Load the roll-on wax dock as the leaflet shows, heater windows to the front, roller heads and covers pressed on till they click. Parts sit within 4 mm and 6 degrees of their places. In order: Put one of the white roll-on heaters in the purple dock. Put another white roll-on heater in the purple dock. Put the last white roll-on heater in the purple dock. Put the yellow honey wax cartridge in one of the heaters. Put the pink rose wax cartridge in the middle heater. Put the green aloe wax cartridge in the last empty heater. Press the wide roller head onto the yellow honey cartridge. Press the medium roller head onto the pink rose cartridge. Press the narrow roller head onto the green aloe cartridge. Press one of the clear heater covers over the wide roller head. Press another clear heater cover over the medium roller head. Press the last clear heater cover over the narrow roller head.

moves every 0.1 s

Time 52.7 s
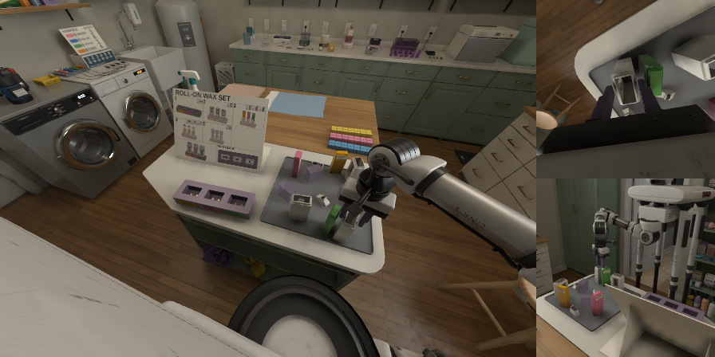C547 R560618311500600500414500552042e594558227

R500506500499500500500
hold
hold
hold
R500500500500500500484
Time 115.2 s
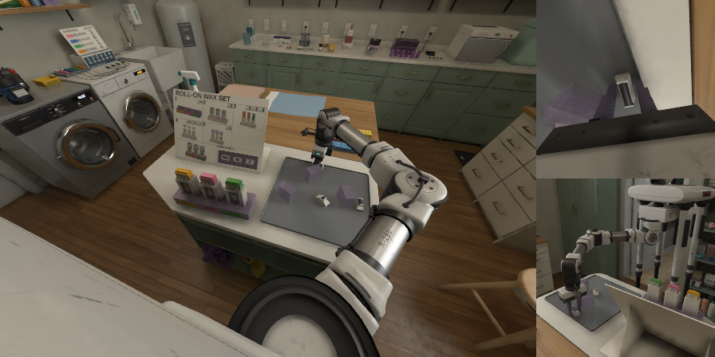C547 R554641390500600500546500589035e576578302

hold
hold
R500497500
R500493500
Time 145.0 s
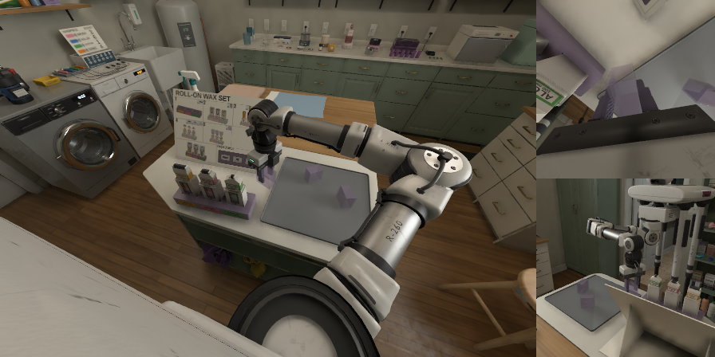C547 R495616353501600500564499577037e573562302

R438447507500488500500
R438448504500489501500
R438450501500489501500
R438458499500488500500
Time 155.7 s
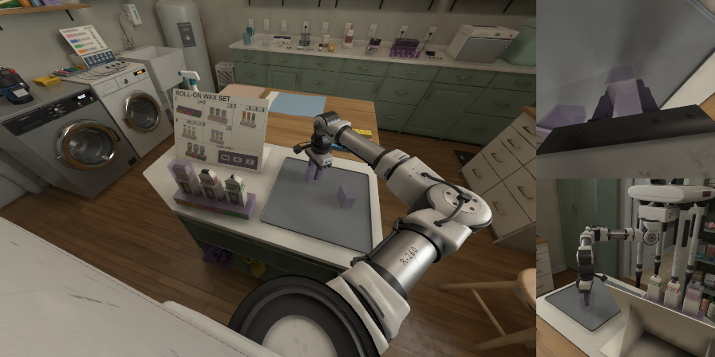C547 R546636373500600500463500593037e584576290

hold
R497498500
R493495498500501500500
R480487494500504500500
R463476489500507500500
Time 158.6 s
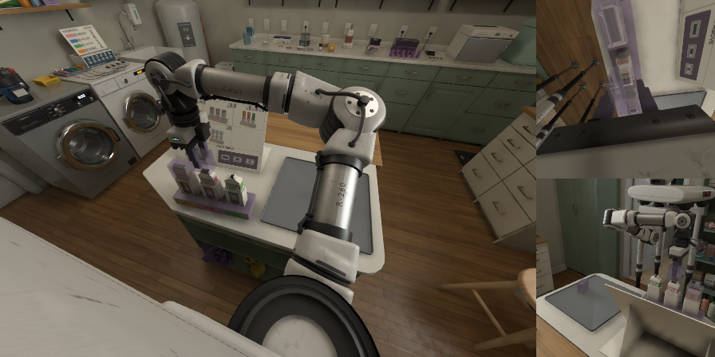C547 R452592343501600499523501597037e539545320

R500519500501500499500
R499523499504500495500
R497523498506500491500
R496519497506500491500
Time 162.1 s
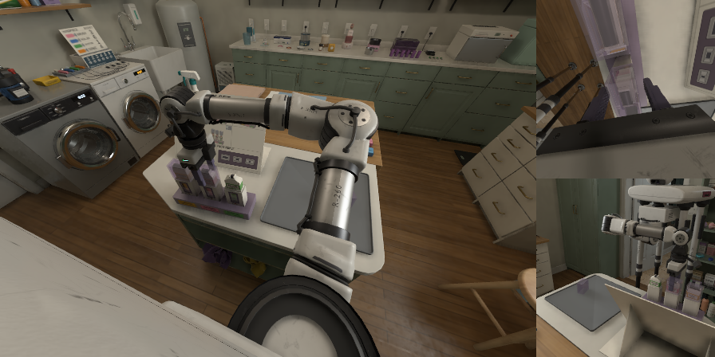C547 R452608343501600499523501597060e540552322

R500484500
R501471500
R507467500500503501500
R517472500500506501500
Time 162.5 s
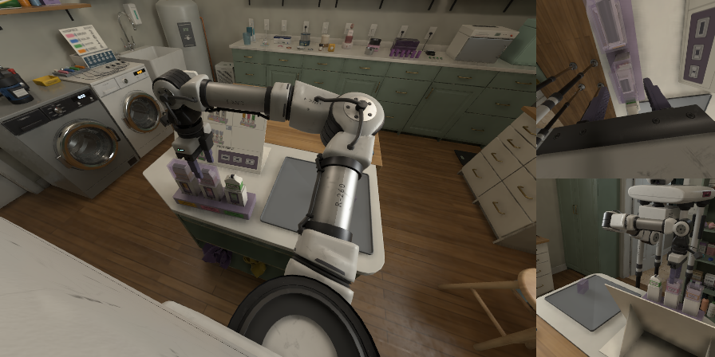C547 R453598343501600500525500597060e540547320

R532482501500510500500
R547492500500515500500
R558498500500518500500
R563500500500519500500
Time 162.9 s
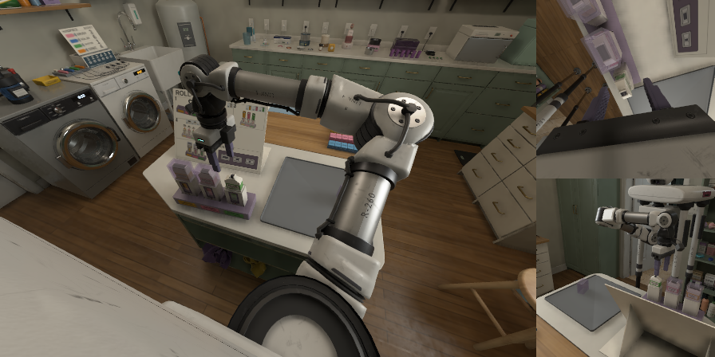C547 R472593343500600500543500590060e555544310

R564500501500520500500
R564501501500520500500
R564500500500520499500
R563500500500520499500e533506462
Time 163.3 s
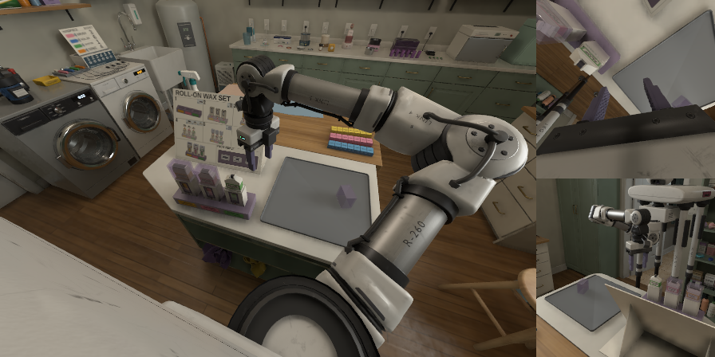C547 R498593344500600501568500574060e573545294

R563500500499520500500
R564501500499519500500
R564503501500520499500
R564509500500520499500
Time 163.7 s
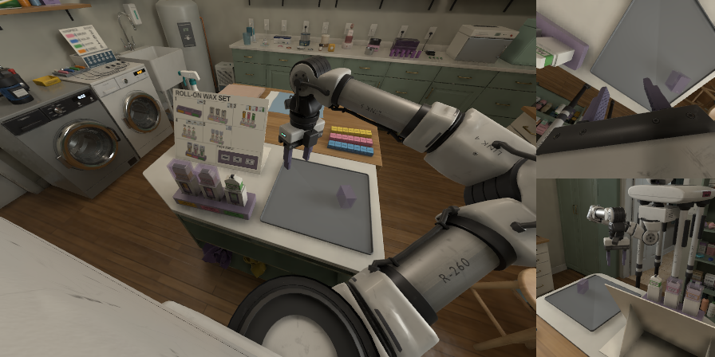C547 R525594344500600500586500551060e585548277

R564519500500520499500
R564531500500520500500
R564539500500519500500
R563542500500519499500
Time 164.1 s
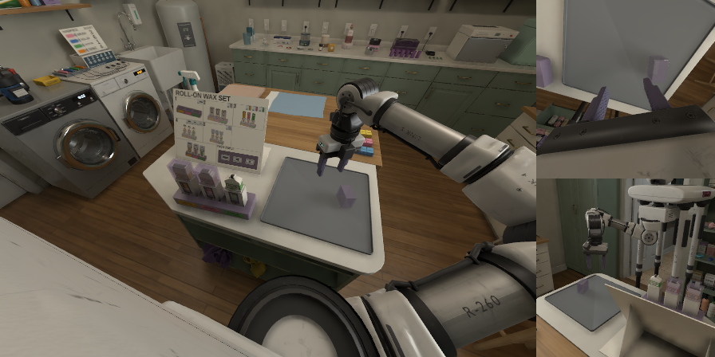C547 R552605345499600500597501524060e592555264

R555541500500517499500
R541538500500513499500
R526529500501508499500
R512517501
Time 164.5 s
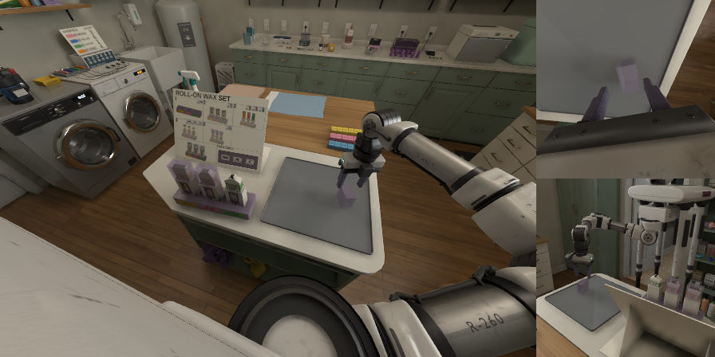C547 R570621345500600500600500505060e595563257

R503507500
R499503500500500500500
hold
hold
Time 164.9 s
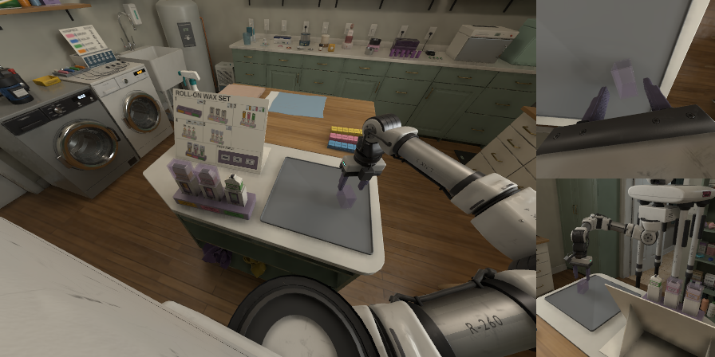C547 R571623345500600500600500504060e596564257

hold
R500507500500499500500
R500515500500498500500
R500523500
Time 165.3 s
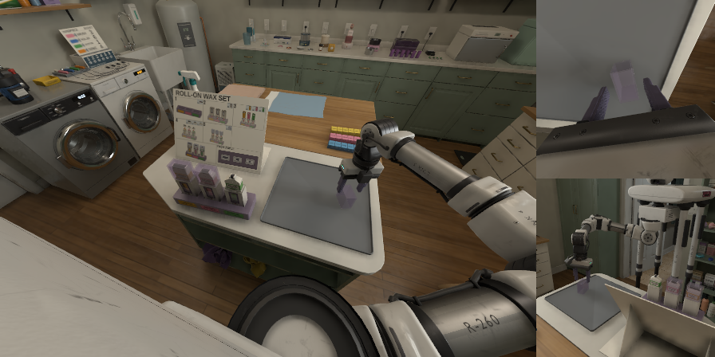C547 R571626345500600500600500505060e596565257

R500525500500499500500
R500522499
R500515499
R500507500500500499500
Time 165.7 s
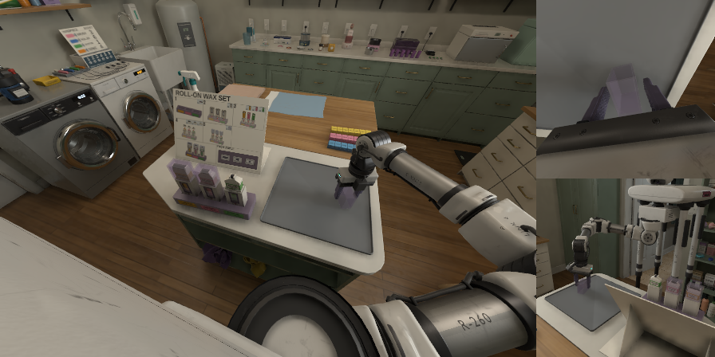C547 R571635345500600500600500506060e596570258

R500502500
hold
hold
R500500500500500500466
hold
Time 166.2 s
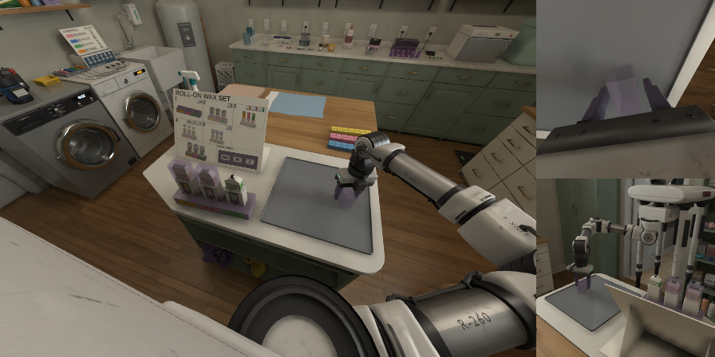C547 R571635345501600500600499506060e596570258

hold
hold
hold
hold
R499499500
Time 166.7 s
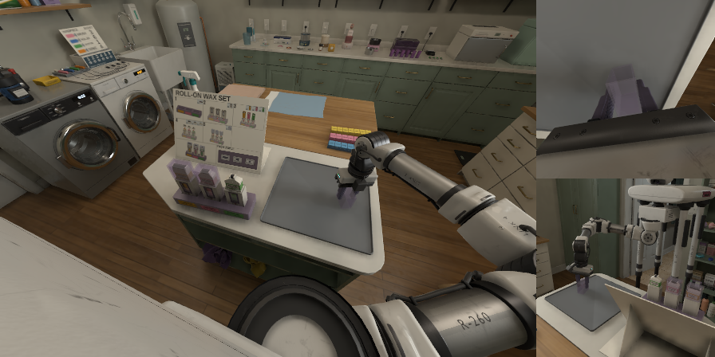C547 R571635345501600500600499506037e596570258

R495497500500498500500
R488492500500495500500
R471481499499489501500
R454471498499483501500
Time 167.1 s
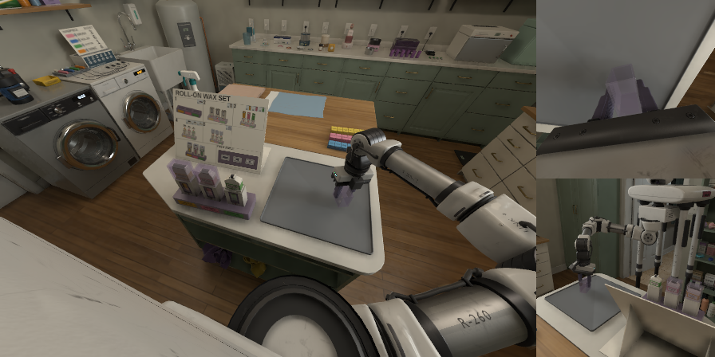C547 R565631344500600500599500514037e596567259

R441463497500479500500e493484519
R435460496500477500500
R434458496499476500500
R433458496499475501500
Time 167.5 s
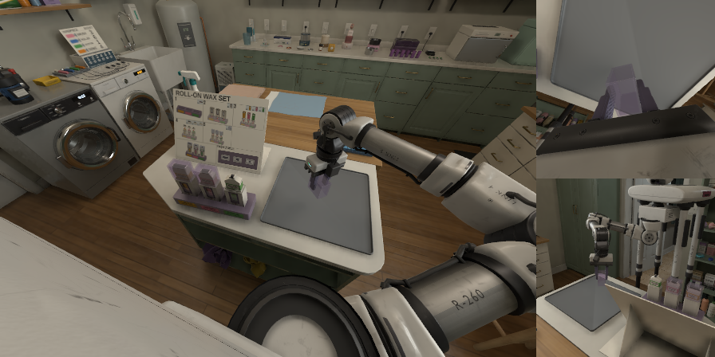C547 R539615342501600500589499545037e592559269

R432458496499475501500
R433458496500476501500
R433459496500476501500
R433462496499476501500
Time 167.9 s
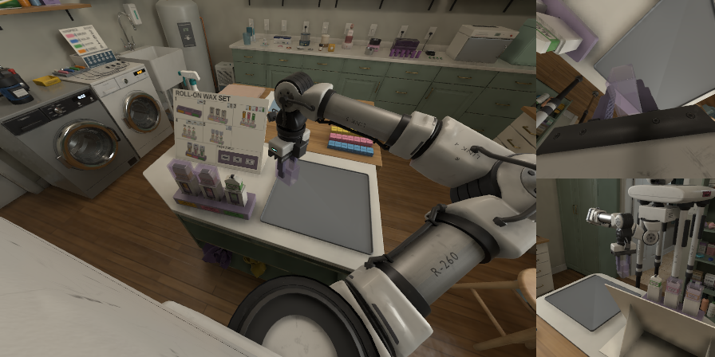C547 R511597340501600500568499574037e582550285

R433470496499476500500
R434480496500476500500
R439491496500477501500
R446498497500480501500
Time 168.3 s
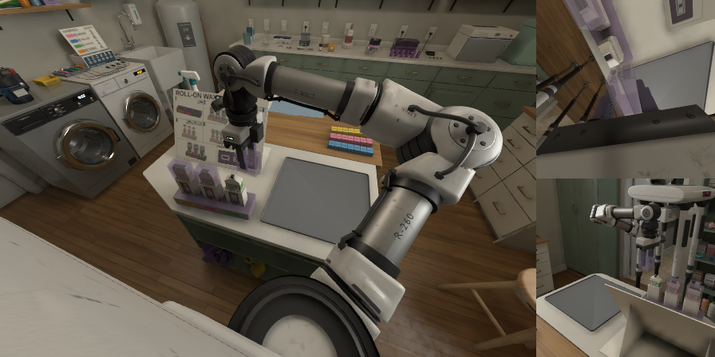C547 R487588338501600500542500591037e565544302

R463503498500487501500
R480505499500493500500
R493505500500497500500
R498503500
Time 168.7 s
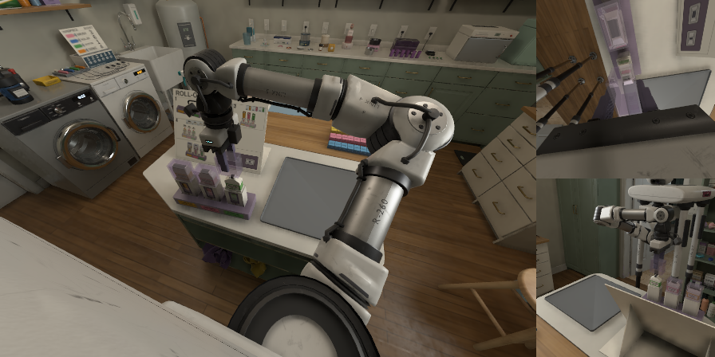C547 R474590338501600500525500597037e558544309

hold
hold
R501500500
hold
hold
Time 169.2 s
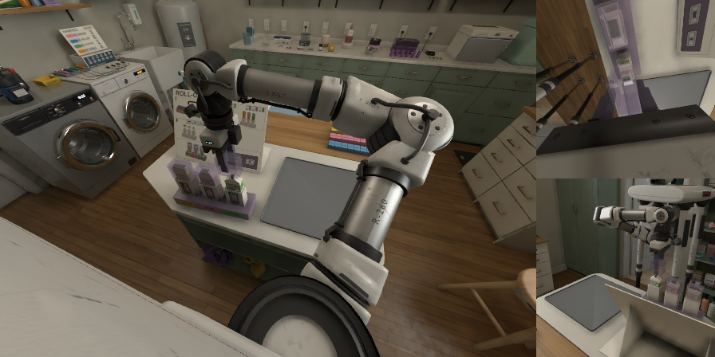C547 R473590338501600500525500597037e558545309

hold
R501504500500499501500
R501508500
R501515500501499501500
R500520500501499499500
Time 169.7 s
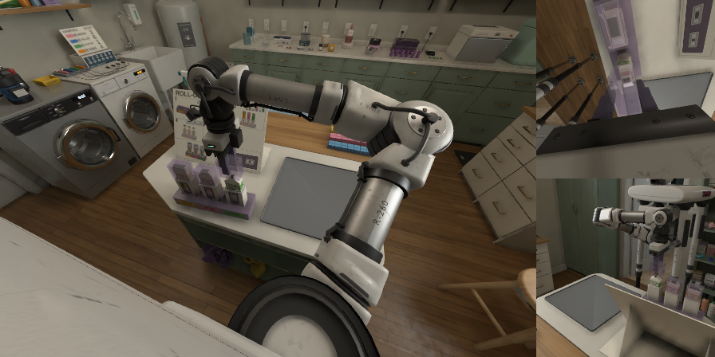C547 R474593338500600500524500597037e559547309

R499522499504500495500
R497522498506500492500
R496519498506500492500
R497514498505500494500
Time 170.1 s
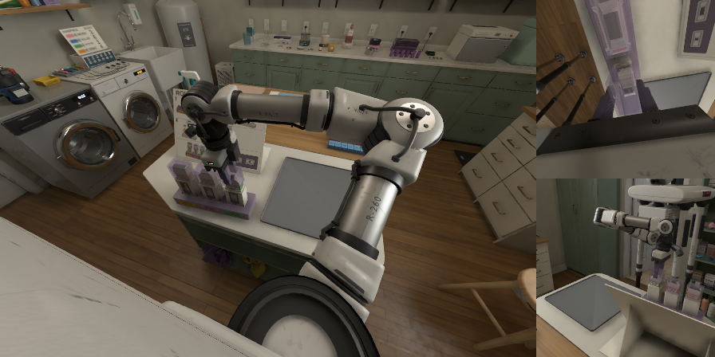C547 R473602337507600506523493597037e556546311

R499510499503500496500
R500506500
R502503502499500501500
R504502503498500503500
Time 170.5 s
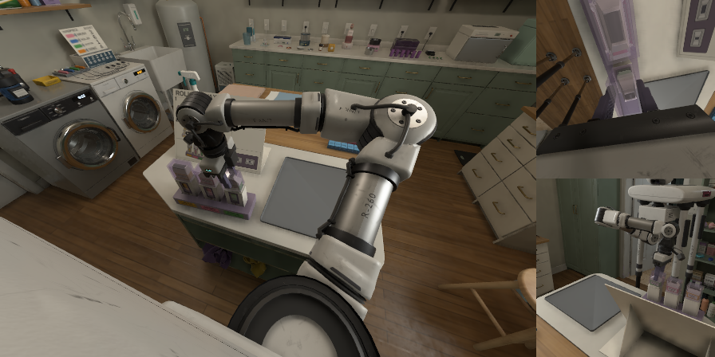C547 R472606337512599509523488597037e554545312

R505503503495500508500
R504504503492500511500
R503503502494500508500
R501502501
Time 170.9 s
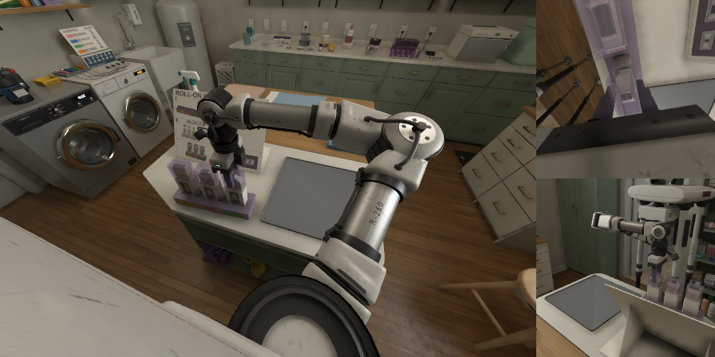C547 R474607338500600501524500597037e560552310

R500501499500500500500
R500500500
hold
R500500500
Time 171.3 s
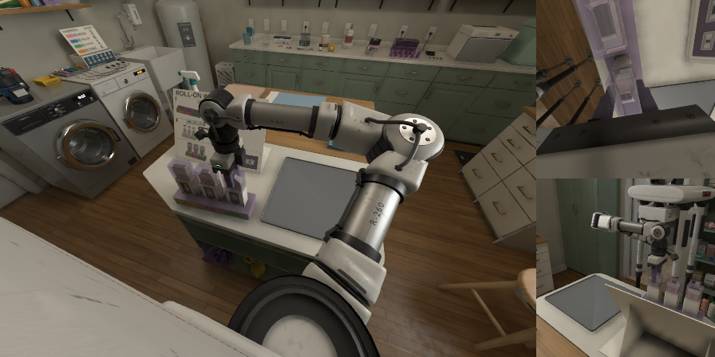C547 R474607338499600500524500597037e561552310

R500501499
R499503499499500499500
R499506500
R500510500
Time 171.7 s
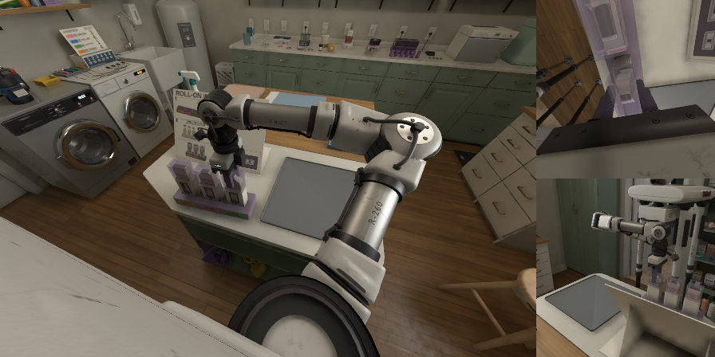C547 R474607338500600500524500597037e560552311

R500512500
R500513500
R500514500
hold
R500508500
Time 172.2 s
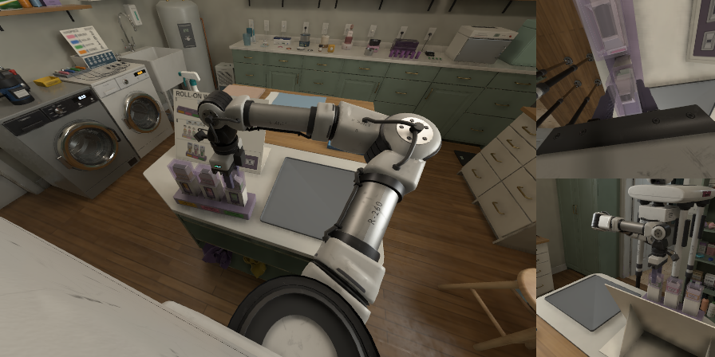C547 R474608338500600501524499597037e560552311

R500503500
R500501500
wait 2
R500501499499500500530
hold
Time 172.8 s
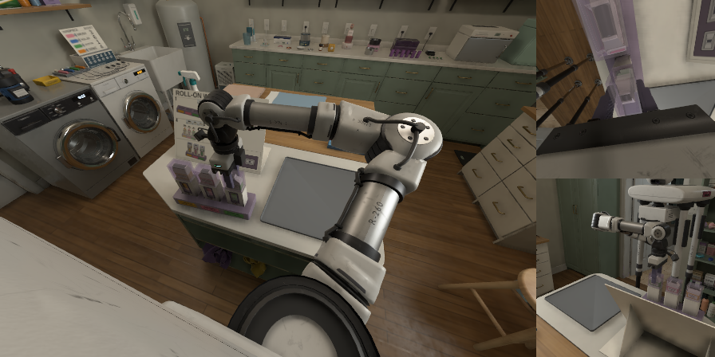C547 R474607338500600500524500597037e560552310

hold
hold
hold
hold
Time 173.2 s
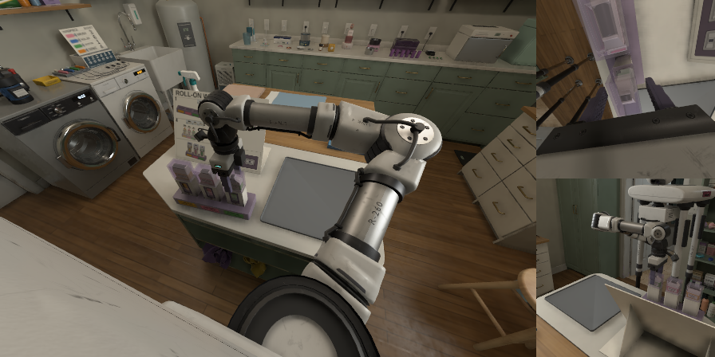C547 R474608338500600499524501597067e560552310

R500499501
R500496501
R501487500
R503475498501500500500
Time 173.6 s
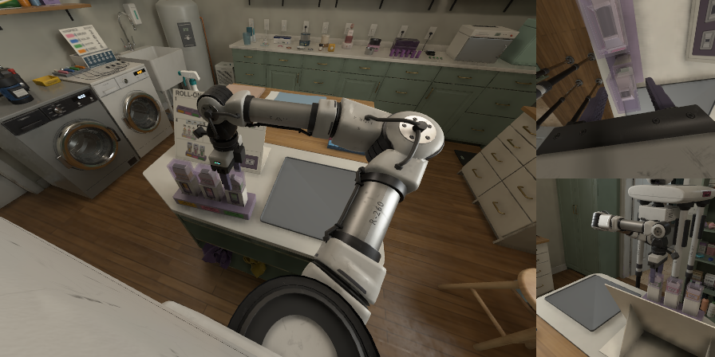C547 R474605338500600499524501597067e560551310

R511464494
R524458489
R537461484e527493471
R547470479
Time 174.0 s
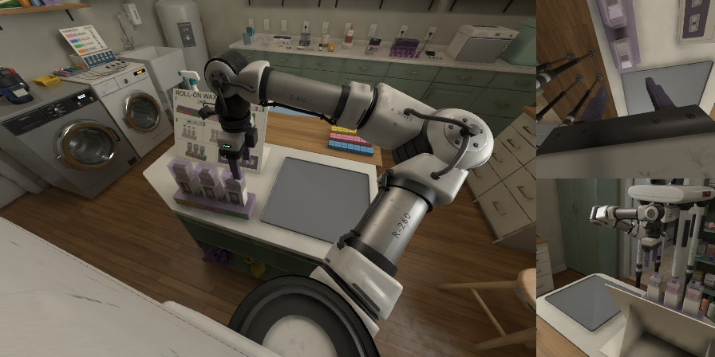C547 R486587333500600501524499597067e567546302

R549483478
R545494480499500500500
R534501485
R521506491
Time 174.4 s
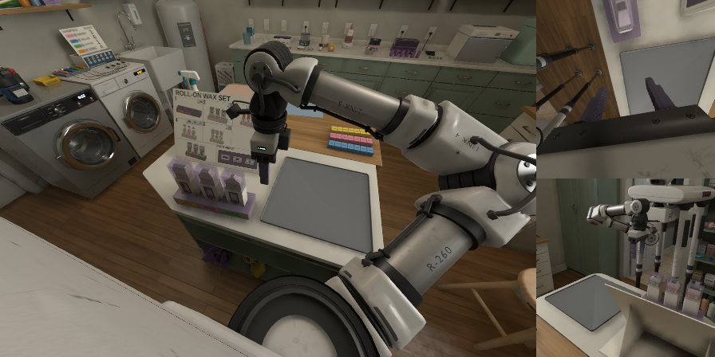C547 R502585325499600501524499597067e580549287

R509506496
R503504499
hold
hold
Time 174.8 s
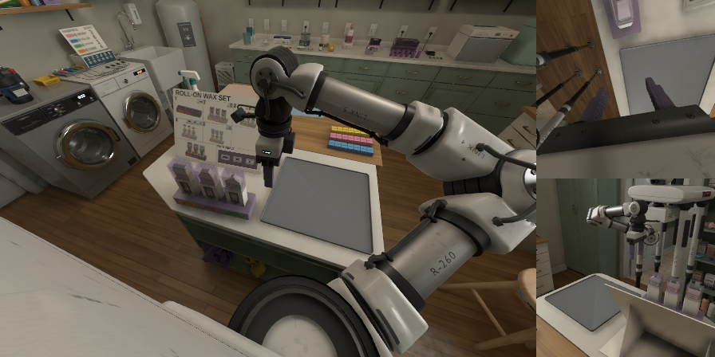C547 R504586325500600500524500597067e582551285

hold
hold
hold
hold
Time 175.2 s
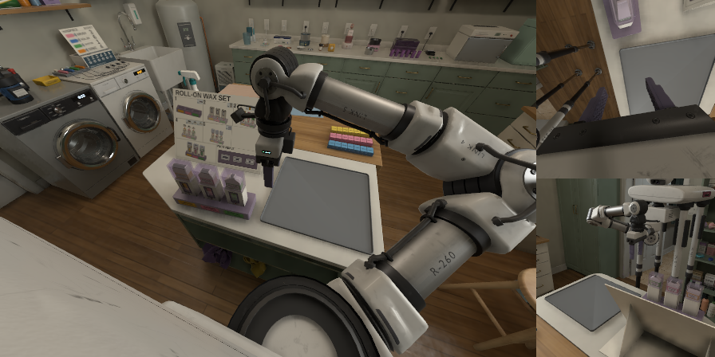C547 R504586325500600500524500597067e582551285

hold
hold
hold
hold
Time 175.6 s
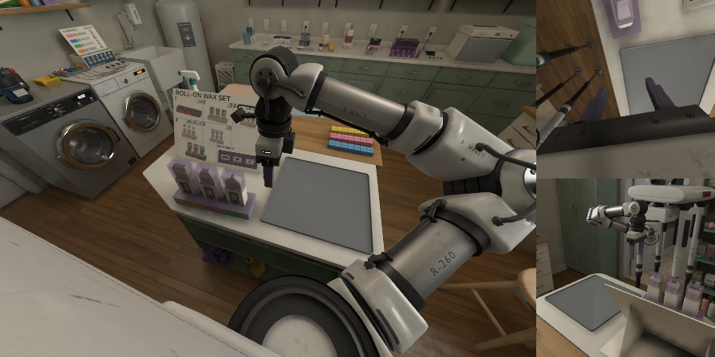C547 R504586325500600500524500597067e582551285

done
